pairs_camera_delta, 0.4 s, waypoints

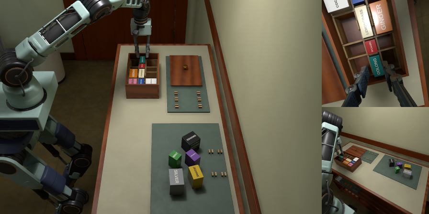R -93 -274 1625, 0 71 71, -100 1 0, 33. Base. Camera 1077, 1 -71 -71

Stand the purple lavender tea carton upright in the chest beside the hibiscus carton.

position x=+26 y=+33 z=-73 rotation rx=+0.5 ry=+8.3 rz=+8.7 grip=+14 | base forward=+0 left=+0 turn_left=+0.0
